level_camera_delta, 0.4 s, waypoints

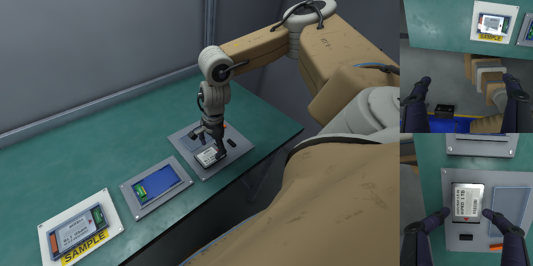R 38 518 387, 0 100 0, -59 0 80, 58, tips 0 -38 146, 0 37 146. L -339 306 -40, 0 100 0, 71 0 70, 126, tips 0 75 146, 0 -74 147. Base. Camera 578, 0 75 66, 100 0 0

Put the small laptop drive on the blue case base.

R500528502501501500501t500500500i500501500 L500500500
